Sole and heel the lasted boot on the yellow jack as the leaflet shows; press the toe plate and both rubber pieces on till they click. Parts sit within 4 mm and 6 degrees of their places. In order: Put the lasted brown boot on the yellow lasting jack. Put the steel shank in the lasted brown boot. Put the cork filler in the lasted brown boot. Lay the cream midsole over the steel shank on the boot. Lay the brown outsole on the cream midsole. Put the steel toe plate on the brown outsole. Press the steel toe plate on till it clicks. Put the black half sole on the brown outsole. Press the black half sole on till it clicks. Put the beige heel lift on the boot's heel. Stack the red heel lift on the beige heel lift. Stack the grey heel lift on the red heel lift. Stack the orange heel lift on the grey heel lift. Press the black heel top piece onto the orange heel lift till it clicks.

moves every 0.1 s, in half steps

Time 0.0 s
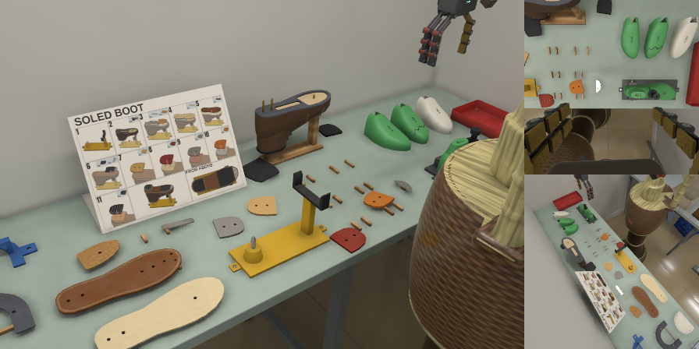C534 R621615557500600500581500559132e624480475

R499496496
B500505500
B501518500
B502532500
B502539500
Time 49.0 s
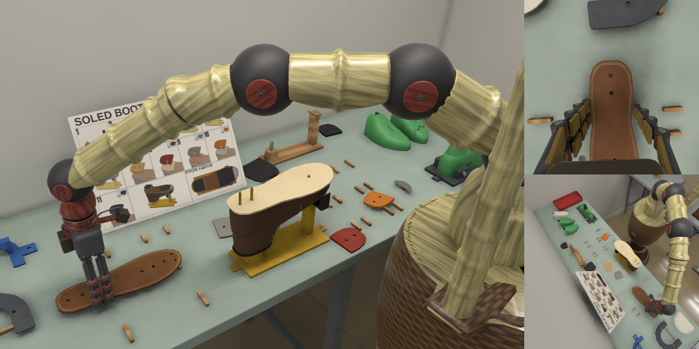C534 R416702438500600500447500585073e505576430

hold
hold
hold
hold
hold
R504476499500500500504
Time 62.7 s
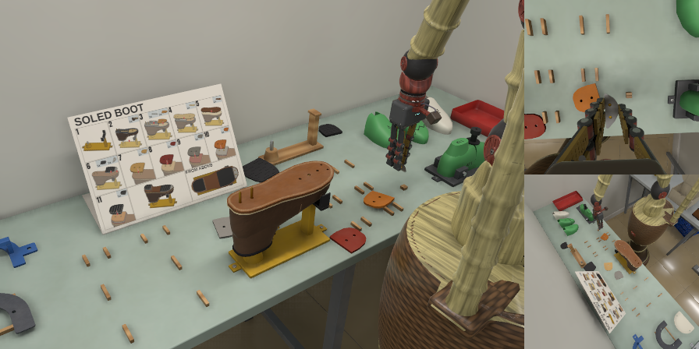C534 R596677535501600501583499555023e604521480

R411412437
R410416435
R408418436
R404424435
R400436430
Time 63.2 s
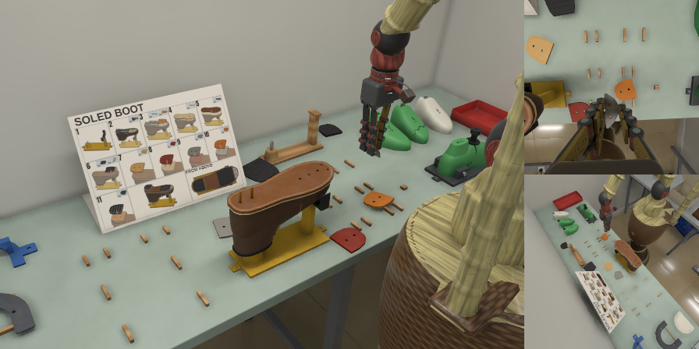C534 R572656519501600501583499555023e597508457

R397456427
R394474426
R402488431
R415496442497498503500
R437502455
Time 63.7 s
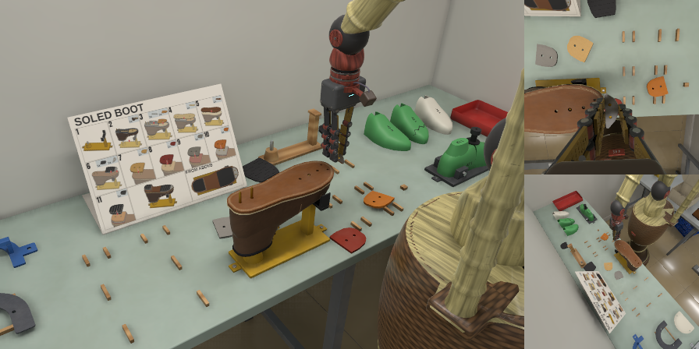C534 R546652501501600500583499556023e590504447

R456506467
R479504482
hold
hold
R503498501
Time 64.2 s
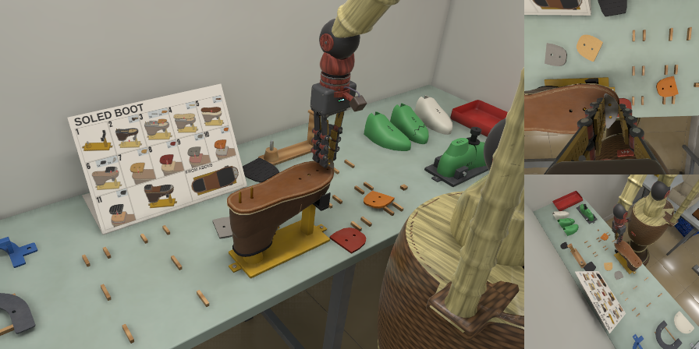C534 R542653498500600499583500556023e588505446

hold
R501500502
R501502502
R503508501
R503510501
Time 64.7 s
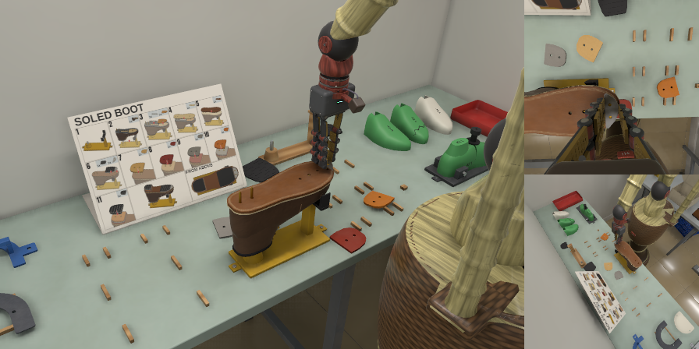C534 R542655499500600499583500556023e587506447

R503510501
R502510499
R504506499
hold
hold
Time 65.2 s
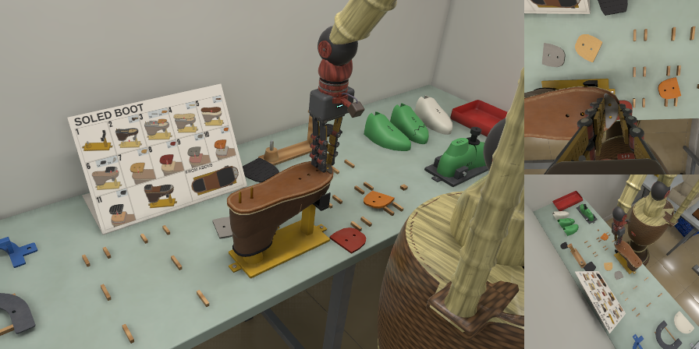C534 R542657499500600499583500556023e586507449

hold
hold
R504498500
R506498500
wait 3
R504498500500500500510
R503498501500500500508
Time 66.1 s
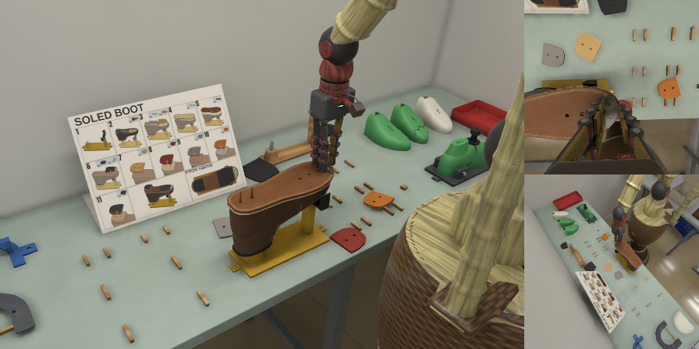C534 R542657499500600499583500556023e586507449

hold
hold
hold
hold
R503494497
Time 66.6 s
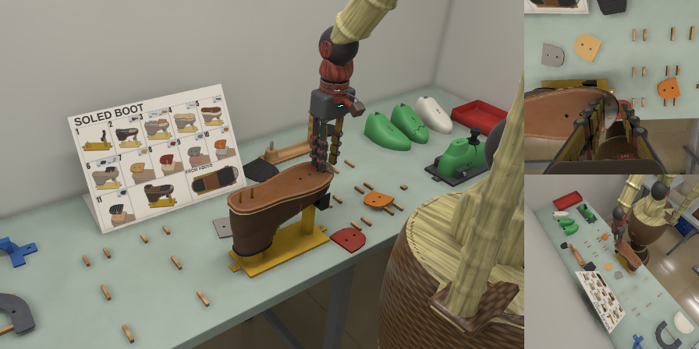C534 R542657499500600499583500556031e586507449

R504488492
R504486492502500499469
hold
hold
R503496501
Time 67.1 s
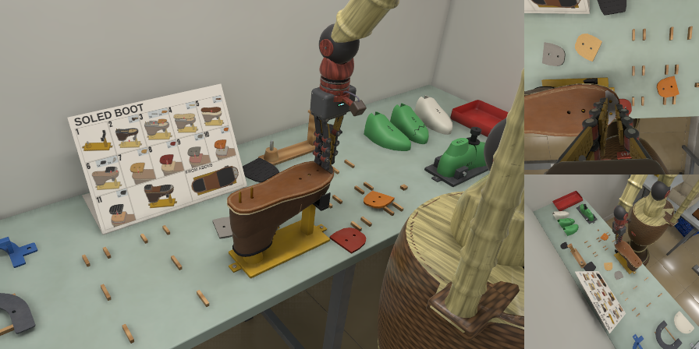C534 R542655498501600500583499556009e587506447

hold
hold
R502502499
R502508499
R504510499
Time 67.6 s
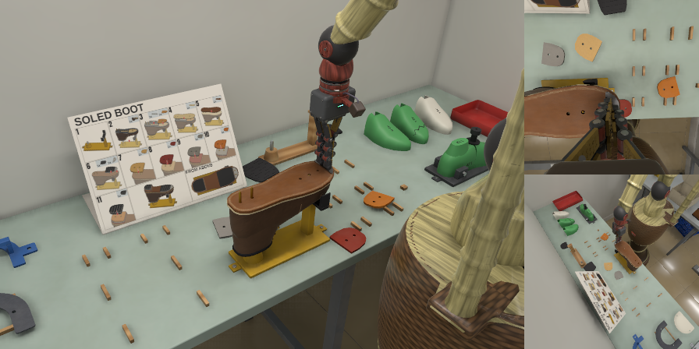C534 R542657498501600500583499556000e586506448

R504506499
R504502499
hold
hold
R504510499
R504516499
